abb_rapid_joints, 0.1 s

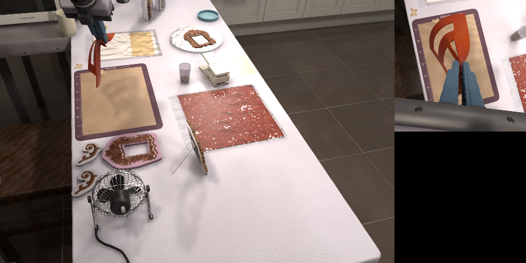R joints 47 29 74 14 54 -32, 497 -390 274, 41 -16 -90, -36 -93 0, 6. Torso joints 754. Camera -541 -407 830, 70 -21 -69, -25 -97 3
MoveAbsJ [46.8,28.7,74.2,13.6,54.3,-31.7], vmax, fine, tool0;
g_MoveTo 6.2;
Set_torso [754.0];

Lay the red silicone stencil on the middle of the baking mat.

MoveAbsJ [42.6,32.3,76.9,13.9,47.1,-29.6], vmax, fine, tool0;
g_MoveTo 5.6;
